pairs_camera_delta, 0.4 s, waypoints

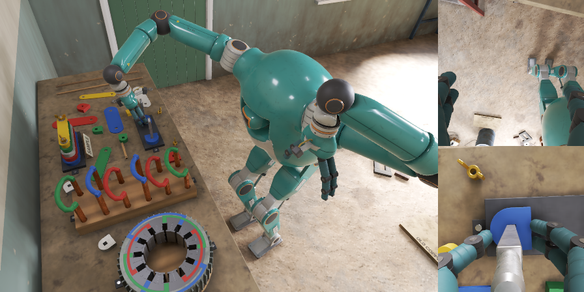R -329 -119 1266, 25 60 76, 41 64 -65, 44, tips 0 -30 145, 12 31 147, -12 31 146. L 225 68 762, -3 71 70, -53 -61 59, 126, tips 0 75 145, 12 -74 147, -12 -74 147. Base. Camera 846, 3 -71 -70

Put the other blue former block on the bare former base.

R: position x=-1 y=+0 z=-1 rotation rx=+0.1 ry=+0.0 rz=+0.0 grip=+10 thumb thumb_x=+0 thumb_y=-6 thumb_z=+0 index index_x=+0 index_y=+5 index_z=+0 middle middle_x=+0 middle_y=+6 middle_z=+0 | L: position x=+0 y=+0 z=+0
